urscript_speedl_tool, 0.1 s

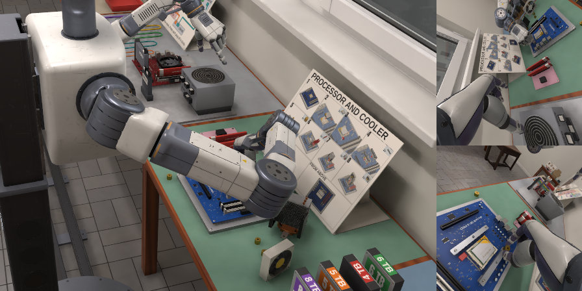R 152 958 1301, 0 100 0, -63 0 78, 2, tips 14 34 124, 16 59 126, 7 44 64, -10 42 58, -22 41 53. L 47 766 1637, 25 94 23, -68 0 73, 65, tips 15 7 124, 15 -101 125, 6 -44 74, -10 -40 66, -21 -39 60. Camera 1008, 5 56 83, 100 -8 0

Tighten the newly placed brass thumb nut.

speedl(in_tool([0.006, 0.002, -0.001, -0.01, 0.02, 1.57]), a=5) # right
rq_move(255) # right
set_thumb([0.000, 0.000, 0.000]) # right
set_index([0.000, 0.000, 0.000]) # right
set_middle([0.000, 0.000, 0.000]) # right
set_ring([0.000, 0.000, 0.000]) # right
set_little([0.000, 0.000, 0.000]) # right
speedl(in_tool([0.000, 0.000, 0.000, 0.00, 0.00, 0.00]), a=5) # left
rq_move(84) # left
set_thumb([0.000, 0.000, 0.000]) # left
set_index([0.000, 0.000, 0.000]) # left
set_middle([0.000, 0.000, 0.000]) # left
set_ring([0.000, 0.000, 0.000]) # left
set_little([0.000, 0.000, 0.000]) # left
